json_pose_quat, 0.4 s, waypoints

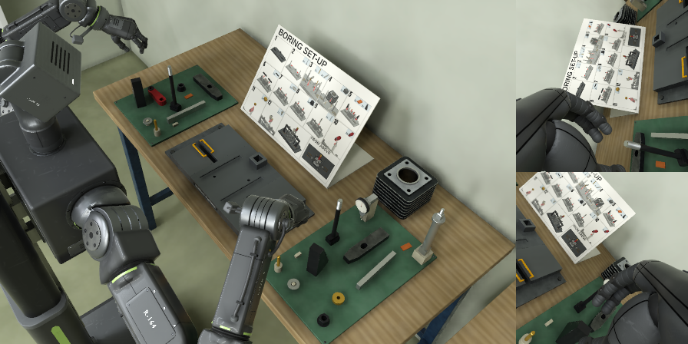R 372 -335 264, 5 6 -100, 94 33 7, 32, tips 13 17 105, 20 61 105, 5 62 105, -8 34 56, -18 33 50. L 416 387 267, 33 13 -94, -68 72 -14, 32, tips 13 -17 105, 20 -61 106, 5 -61 105, -8 -34 56, -18 -33 50. Base. Camera -51 -797 1162, 40 52 -76, 79 -61 0
{"right": {"position": [0.372, -0.335, 0.264], "rotation": [0.001, 0.578, 0.815, 0.040], "gripper": 0.032, "thumb": [0.013, 0.017, 0.105], "index": [0.020, 0.061, 0.105], "middle": [0.005, 0.062, 0.105], "ring": [-0.008, 0.034, 0.056], "little": [-0.018, 0.033, 0.050]}, "left": {"position": [0.416, 0.387, 0.267], "rotation": [0.179, -0.372, 0.911, -0.004], "gripper": 0.032, "thumb": [0.013, -0.017, 0.105], "index": [0.020, -0.061, 0.106], "middle": [0.005, -0.061, 0.105], "ring": [-0.008, -0.034, 0.056], "little": [-0.018, -0.033, 0.050]}, "base": [0.000, 0.000, 0.000]}

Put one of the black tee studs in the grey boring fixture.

{"right": {"position": [0.410, -0.284, 0.277], "rotation": [0.074, 0.406, 0.911, 0.004], "little": [-0.018, 0.033, 0.051]}, "left": {"middle": [0.005, -0.062, 0.105]}}
